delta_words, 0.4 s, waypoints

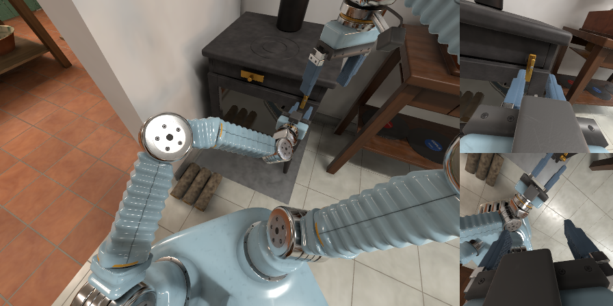R 226 253 373, 0 100 0, 94 0 33, 94. L 262 437 490, 55 1 84, 84 -5 -55, 38. Camera 1068, 0 82 57, 100 0 0

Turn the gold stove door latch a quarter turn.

R right 0 tipaway 0 L right 1 away 5 tipaway 2 ccw 7 tipleft 2
